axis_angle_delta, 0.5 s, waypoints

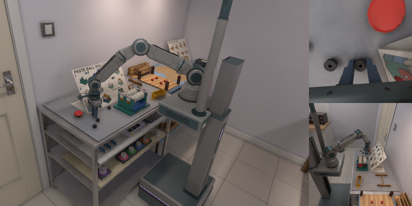R 506 434 27, 0 0 -100, 95 -30 0, 25. Base. Camera -427 1211 804, 47 -74 -48, -80 -58 12

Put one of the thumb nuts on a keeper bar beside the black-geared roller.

position: 0.0 0.0 3.0; rotation: 0.53 -0.51 -0.68 0.4; gripper: 0.1
base: 0.0 0.0 0.0
